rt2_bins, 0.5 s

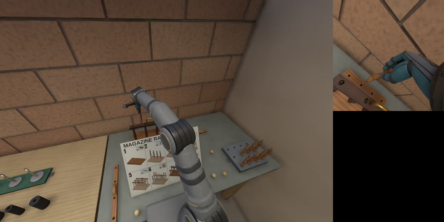R 638 148 267, 4 0 -100, 100 1 4, 10, tips 14 28 104, 20 49 105, 5 53 105. Base. Camera 23 135 720, 76 -22 -61, -28 -96 0

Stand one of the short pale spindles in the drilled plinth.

0 135 158 68 128 128 128 255 127 127 128 128 128 128 128 128 128 128 128 128
